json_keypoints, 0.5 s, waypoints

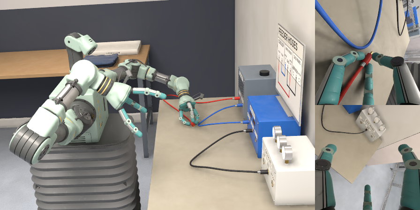R 324 -351 350, 78 7 -62, 27 -93 23, 142, tips 0 -82 147, 71 41 147, -71 41 147. L 480 323 16, 21 -79 -57, 14 -56 82, 21, tips 0 20 147, 17 -6 146, -17 -6 145. Base. Camera 442 -1643 880, -6 93 -36, 100 4 -6
{"right": {"points": [230.4, -359.4, 425.1, 301.8, -274.9, 331.6, 345.8, -426.4, 368.8], "thumb": [0.0, -81.8, 146.7], "index": [70.7, 40.8, 146.7], "middle": [-70.7, 40.8, 146.7]}, "left": {"points": [454.2, 417.5, 84.6, 482.7, 311.1, 32.8, 477.0, 334.0, -0.9], "thumb": [0.0, 19.7, 146.9], "index": [17.3, -5.8, 145.7], "middle": [-16.8, -5.6, 145.4]}, "base": [0.0, 0.0, 0.000]}

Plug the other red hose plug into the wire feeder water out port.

{"right": {"points": [231.3, -359.4, 425.1, 302.6, -274.9, 331.5, 346.6, -426.4, 368.7], "middle": [-70.7, 40.8, 146.8]}, "left": {"points": [454.6, 416.0, 80.6, 481.2, 315.5, 19.8, 478.3, 326.7, 3.4], "thumb": [0.0, 7.4, 142.6], "index": [3.5, -2.0, 141.1], "middle": [-3.6, -1.8, 140.9]}, "base": [0.1, 0.0, 0.000]}
